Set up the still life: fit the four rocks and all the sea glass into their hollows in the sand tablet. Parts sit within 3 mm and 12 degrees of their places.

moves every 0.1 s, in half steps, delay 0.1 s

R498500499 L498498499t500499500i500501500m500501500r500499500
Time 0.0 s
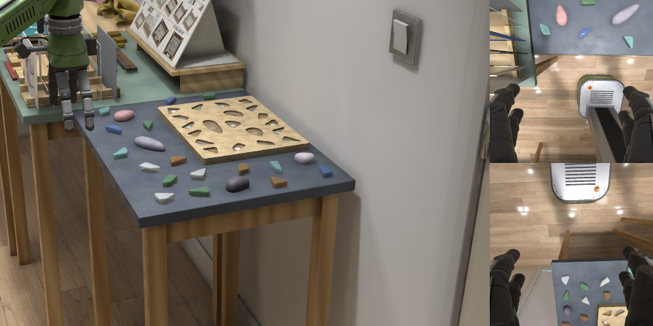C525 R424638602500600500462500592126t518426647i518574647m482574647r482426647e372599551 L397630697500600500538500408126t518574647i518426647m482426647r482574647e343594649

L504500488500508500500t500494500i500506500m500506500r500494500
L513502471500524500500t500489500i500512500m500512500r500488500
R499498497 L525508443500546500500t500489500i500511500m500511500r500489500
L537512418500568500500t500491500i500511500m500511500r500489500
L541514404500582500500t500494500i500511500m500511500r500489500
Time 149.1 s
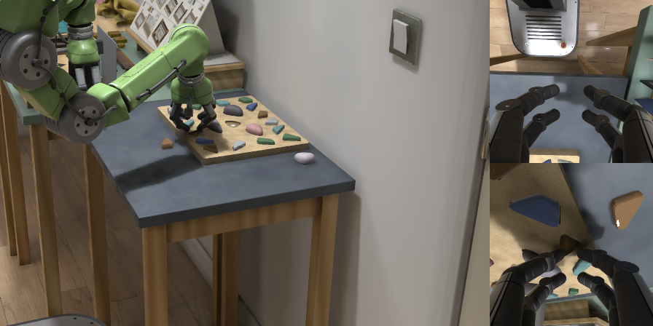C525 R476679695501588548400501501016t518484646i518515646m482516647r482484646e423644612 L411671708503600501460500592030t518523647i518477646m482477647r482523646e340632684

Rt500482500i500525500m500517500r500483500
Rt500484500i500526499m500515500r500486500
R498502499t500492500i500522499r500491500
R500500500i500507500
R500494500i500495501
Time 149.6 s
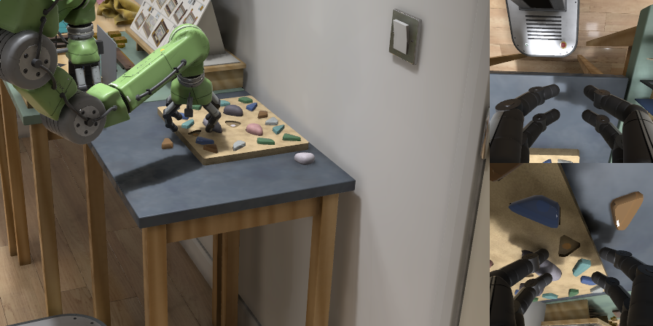C525 R476680695501588547400501501065t518464646i518546645m482536647r482465646e423644612 L411671708503600501460500592030t518523647i518477646m482477647r482523646e340632684

R504486497500502500500i500491501
R517480489497510501500
R534480477491522500500
R559486465486536502500
R583490453479546505500i500499500
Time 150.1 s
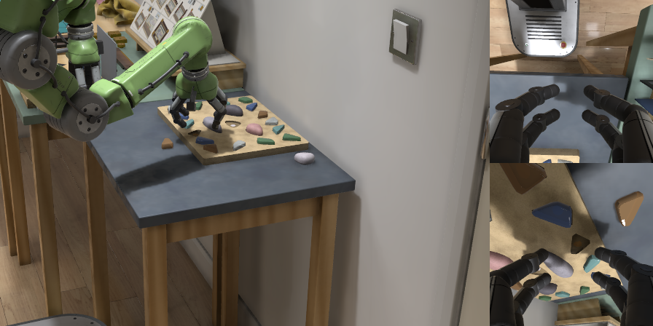C525 R481676691506590543401501513058t518464646i518538646m482537647r482464646e424643613 L411671708503600501460500592030t518523647i518477646m482477647r482523646e340632684

R596494446478550507500
R600494447477552509500
R600496447477554510500
R600494447478554511500
R602496447482552513500
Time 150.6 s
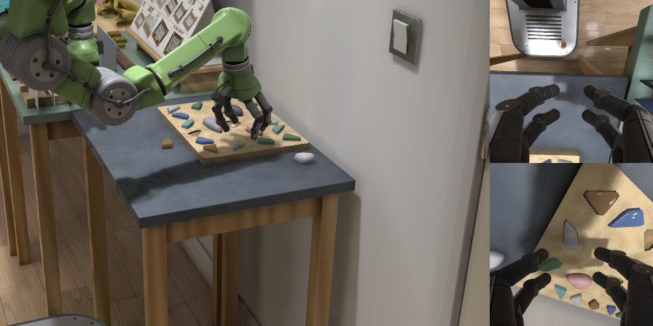C525 R508675676513597519418500558057t518464646i518537646m482537647r482464646e438638621 L411671708503600501460500592030t518523647i518477646m482477647r482523646e340632684

R602500447483552516500
R593510452484550517500
R582518460488544514500
R559518470491532509500
R534514482495520506500
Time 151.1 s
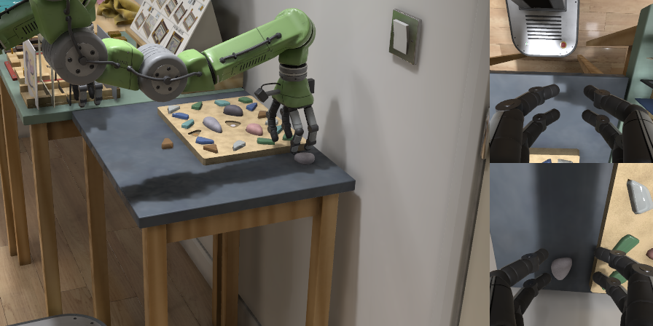C525 R533677663502600502452499588057t518464646i518537646m482537647r482464646e462627628 L411671708503600501460500592030t518523647i518477646m482477647r482523646e340632684

R514508491
hold
R497498501501500498500
hold
R498504499t500503500i500497500m500497500r500503500
